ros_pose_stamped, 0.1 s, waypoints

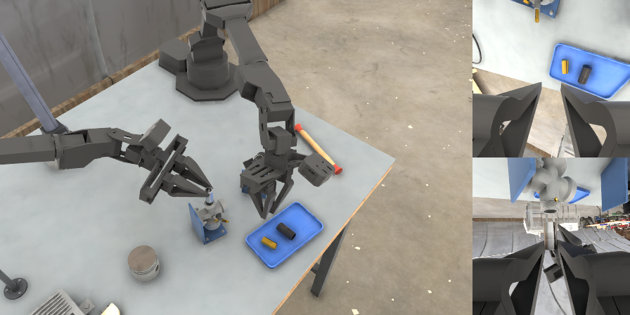R 431 92 144, 89 34 -30, -35 94 1, 15. L 547 147 118, 25 -33 -91, 2 94 -34, 25. Camera 777 -199 748, -44 49 -75, 75 66 -1
right_pose: {position: {x: 0.4315, y: 0.0920, z: 0.1438}, orientation: {x: -0.142, y: 0.792, z: 0.108, w: 0.584}}
right_gripper: {position: 0.0148}
left_pose: {position: {x: 0.5466, y: 0.1473, z: 0.1178}, orientation: {x: -0.014, y: 0.977, z: -0.172, w: 0.124}}
left_gripper: {position: 0.0248}

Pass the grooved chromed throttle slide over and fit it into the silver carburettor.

right_pose: {position: {x: 0.4312, y: 0.0919, z: 0.1435}, orientation: {x: -0.142, y: 0.793, z: 0.107, w: 0.583}}
right_gripper: {position: 0.0048}
left_pose: {position: {x: 0.5658, y: 0.1453, z: 0.0776}, orientation: {x: -0.054, y: 0.988, z: -0.137, w: 0.049}}
